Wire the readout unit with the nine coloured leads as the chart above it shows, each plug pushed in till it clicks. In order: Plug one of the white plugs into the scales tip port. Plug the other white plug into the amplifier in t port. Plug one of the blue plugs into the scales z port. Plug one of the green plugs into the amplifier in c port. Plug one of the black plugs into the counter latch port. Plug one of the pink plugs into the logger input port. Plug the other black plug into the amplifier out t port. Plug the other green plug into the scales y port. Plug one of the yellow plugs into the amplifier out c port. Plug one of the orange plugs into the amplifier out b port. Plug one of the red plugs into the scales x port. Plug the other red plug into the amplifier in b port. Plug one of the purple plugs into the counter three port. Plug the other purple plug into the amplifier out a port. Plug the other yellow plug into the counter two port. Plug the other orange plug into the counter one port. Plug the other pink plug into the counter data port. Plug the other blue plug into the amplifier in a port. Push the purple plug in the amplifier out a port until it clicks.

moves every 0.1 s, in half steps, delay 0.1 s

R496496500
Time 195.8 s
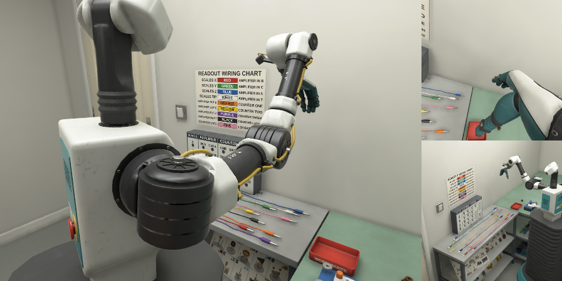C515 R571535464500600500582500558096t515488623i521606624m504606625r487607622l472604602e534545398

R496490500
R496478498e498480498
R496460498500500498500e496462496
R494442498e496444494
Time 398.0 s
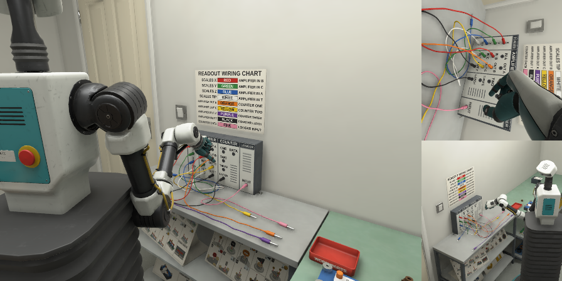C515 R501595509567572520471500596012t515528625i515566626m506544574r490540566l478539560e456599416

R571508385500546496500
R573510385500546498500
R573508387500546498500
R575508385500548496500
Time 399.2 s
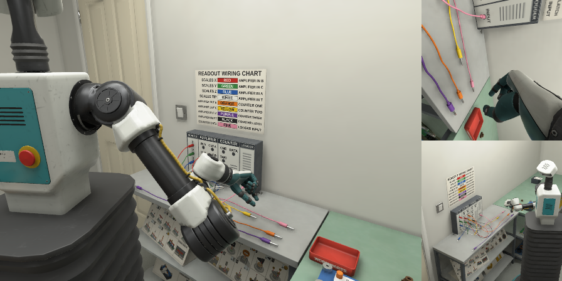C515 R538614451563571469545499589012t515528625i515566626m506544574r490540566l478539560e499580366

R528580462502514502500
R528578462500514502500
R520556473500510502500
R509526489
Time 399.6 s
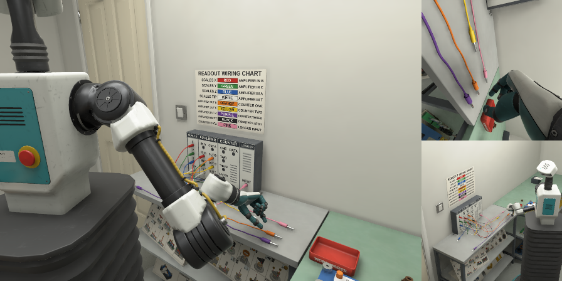C515 R544631443559572464554498584012t515528625i515566626m506544574r490540566l478539560e496581362

R500502500
hold
hold
R498498502500502500500
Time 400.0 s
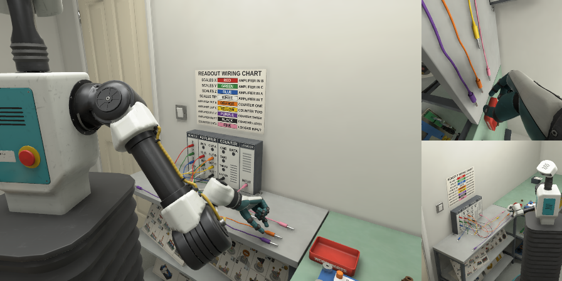C515 R544632443558573464555498584012t515528625i515566626m506544574r490540566l478539560e495581362

Rt500502500i500498500
R502518504500504500500t500505499i500495499l501500499
R504544506502508500500t500501500i500498500l501500500
R502554506502510502500
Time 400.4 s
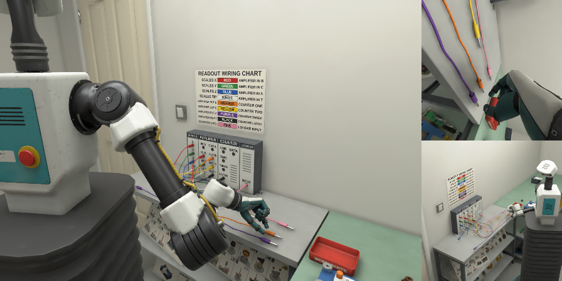C515 R545635443557573462556498583008t515531624i515563625m506544574r490540566l479539560e494582363

R500544504500508500500
R500530502500504500500
R500524502
R498514500
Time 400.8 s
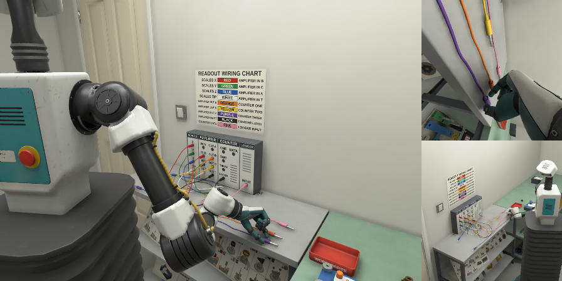C515 R545644443555573460560498580009t515530625i515564626m506544574r490540566l479539560e487588367

hold
R498502500
Rt502500500
hold
Rt502505500i501494500
hold
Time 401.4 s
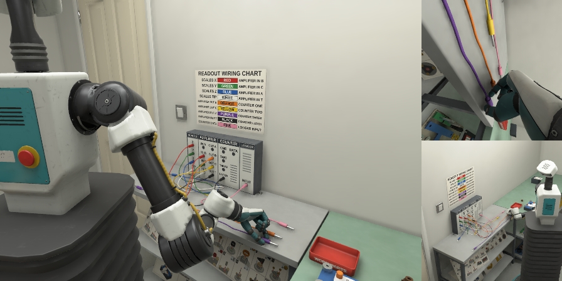C515 R545645443555573460560498580009t513530624i515564626m506544574r490540566l479539560e486589368

Rt502506500i501493500
Rt501505500i501491499
Rt501505500i501490499
Rt501502500
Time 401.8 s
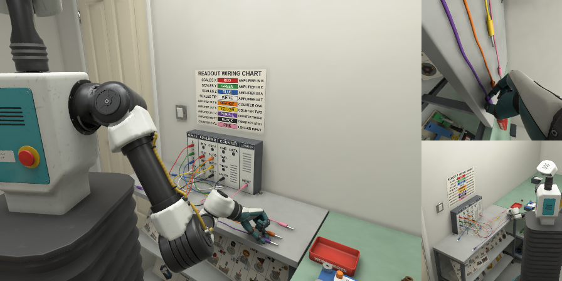C515 R545645444556573461560497580003t514534625i515561627m506544574r490540566l479539560e486589368

Rt502508497i502488496m500500499r500500499l500500499
Rt502515495i503482493m500500497r500500497l500500497
Rt503519493i504479491l501500497
Rm500500497r500500497
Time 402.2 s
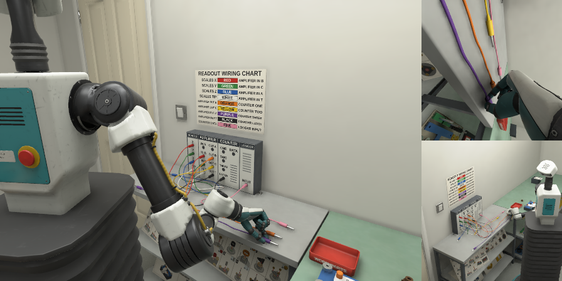C515 R545645444556573461560497580001t514536625i515559627m506544573r490540565l479539559e486589368

R498500498i504478492m500500497r500500497l501501497
R498488500m500500497
R496474506498498502500m500500497r500500497l500500498
R493452522498490500500i502479492m500500497r500501497l500500498
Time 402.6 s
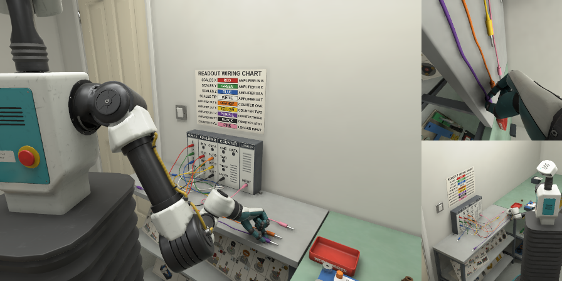C515 R545644443555573460560498580000t514536624i517559627m506544569r490540561l479540555e487589367

R491432541498482500500t502512496i500485494m500500497l500500498
R486416563500474500500t502509498i499489496m500500497r500501498l500501498
R483402579500468500500m500500497r500501498
R480398589500464500500t503511497m500501498l500501499
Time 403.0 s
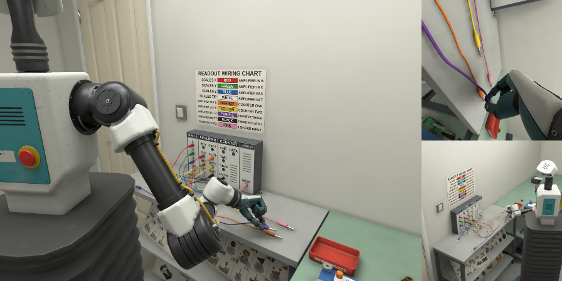C515 R544632451559573466551498586001t514535625i516558626m506544565r490541558l479540553e492586368

R476402594500460500500r499501499l500501499
R466420598500458500500t502512496
R454440601498454500500t502514496i502488496r500501499
R439462608500450500500t502515495i502486495
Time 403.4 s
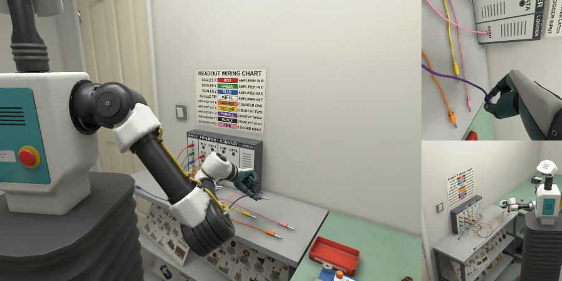C515 R540614470566573483526498596002t515534625i516558626m506545563r490542557l478541551e497585376

R429478611500446500500t502517494i503484494
R425488613500444500500t502519493i503482493m500500499
R423490613500444500500t502520493i503481493
R427492611500446500500
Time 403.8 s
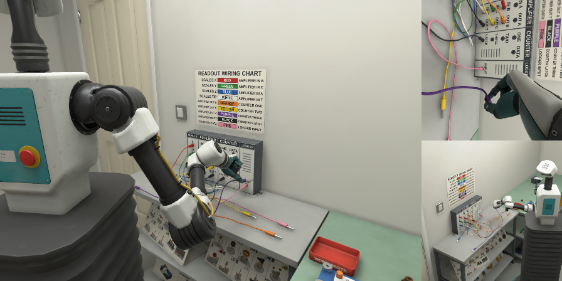C515 R526609493568573507490499600002t515535625i516558626m506545563r490543556l478541551e486594391

R425492613500444500500
R427492613500444500500i504480492
R429496611500444500500
R440510602500448502500
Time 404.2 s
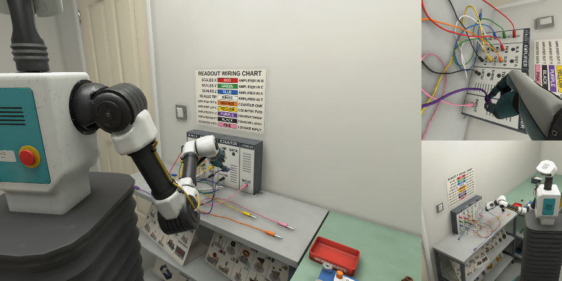C515 R511607516561573532454500589001t515535625i516558626m506545563r490543556l478541551e476597409

R456530587500452502500
R480556565500460500500
R499572546500468500500t506520493
R512566531500480502500
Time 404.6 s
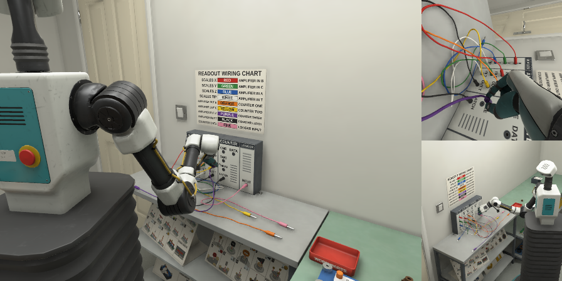C515 R502612536547573550427500569000t512536624i520557627m506545563r490543556l478541551e474593424

R515546521500488502500
R511522509t507519493
R504506500
Rt508517494i499483493
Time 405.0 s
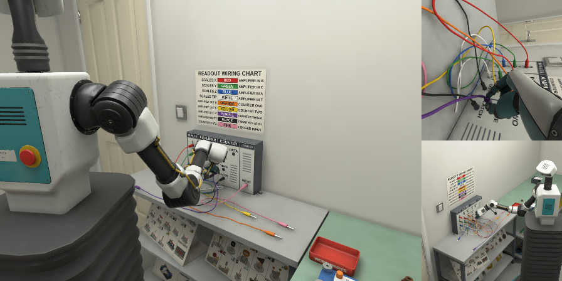C515 R504623542541573554421499561001t513536625i520557627m506545563r490543556l478541551e476590429

Rt507512497i498488496l500501499
Rt505510497i498490496
Rt502511497i500490497m500500501l501500500
R498498500t499511497
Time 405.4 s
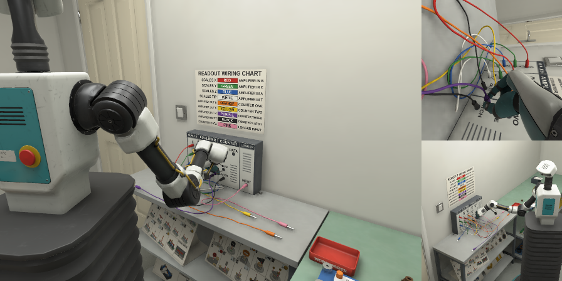C515 R504623541541573554421499561002t519535625i517558627m506545562r490543556l478542551e477590428

R500500500i501490497
hold
hold
hold
